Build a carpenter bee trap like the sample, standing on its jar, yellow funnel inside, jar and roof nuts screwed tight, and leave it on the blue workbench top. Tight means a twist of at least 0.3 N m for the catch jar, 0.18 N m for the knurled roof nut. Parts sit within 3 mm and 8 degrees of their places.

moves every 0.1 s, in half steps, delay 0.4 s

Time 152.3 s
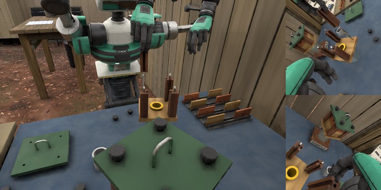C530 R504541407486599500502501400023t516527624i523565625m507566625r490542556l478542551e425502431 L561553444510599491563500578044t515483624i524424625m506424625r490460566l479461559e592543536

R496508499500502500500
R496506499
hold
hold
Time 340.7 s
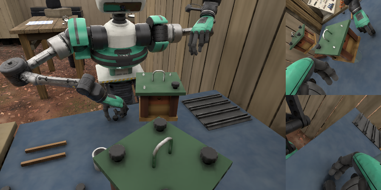C530 R472621412500600500588500547044t515517624i523576625m507576625r490541566l479539560e372571421 L561553440511599491564500577040t515481624i524426626m506426625r490460566l479461560e594547530

Rt500505500i500495500m500496500 Lt500514500i500486500m500486500
Rt500505500i500495500m500496500 Lt500517500i500484500m500484500
Rt500504500i500495500m500496500 Lt500518500i500484500m500483500
Rt500504500i500495500m500496500 Lt500517499i500483499m500483500
Rt500504500i500495500m500496500 Lt500512499m500488500
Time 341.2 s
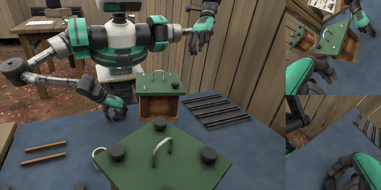C530 R472621411500600500588500547040t515519624i523574625m507574625r490541566l479539560e372571421 L561553440511599491564500577047t515484624i524422626m506422625r490460566l479461560e594547530

Rt500504500i500495500m500496500
Rt500504500i500495500m500496500
Rt499500500i500499500m500496500
Rm500496501
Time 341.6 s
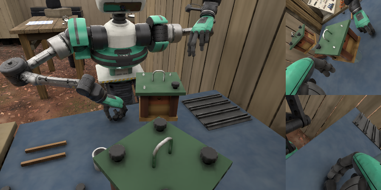C530 R472621411500600500588500547028t515525624i523567625m507569625r490541566l479539560e372571421 L561553440511599491564500577092t515507624i524400625m506400625r490460566l479461560e594547530

Rm500495500
Rt501506499i500496499m500499499l500500499
Rt501512497i500494498m499499498r500500497l500500498
Rt501508498i500497499m500500499l500500497
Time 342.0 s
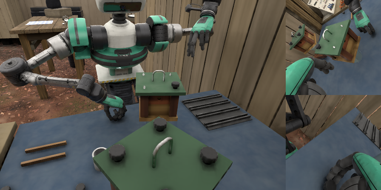C530 R472621411500600500588500547022t515527625i524564626m507564625r490541566l479539560e372571421 L561553440511599491564500577096t515512623i524394624m506394625r490460566l479461560e594547530

Rt501508498i499497499m500498499r500500497
Ri499495499m500497499r500500497l501500497 Le496494507
Rt501508499m500496499r500500497
Rr500500497l501501498 Le494488511
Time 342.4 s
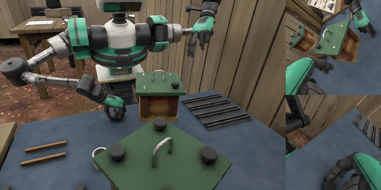C530 R472621411500600500588500547020t515527624i524562625m506563625r490541565l479539559e372571421 L561553440511599491564500577096t515512623i524394624m506394625r490460566l479461560e594547530

Rt501509498r500500497l500501498
Rl500500498e501498498 Le494484511
Ri499495498r500501497l500500498 Le494484513
Rm499496498l500501498 Le493482515
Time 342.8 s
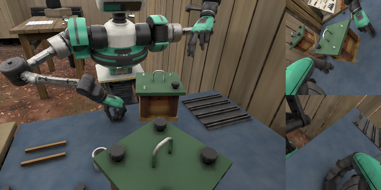C530 R472621411500600500588500547020t515528624i524563625m507563625r490540561l479539555e372570421 L561552440511599491563500577096t515512623i524394624m506394625r490460566l479461560e594546531

Rt502511497i499494498 Le491478514
Rr499501499 Le491476514
Rl500501499 Le489472515
Rm500496498r499501499 Le485466520
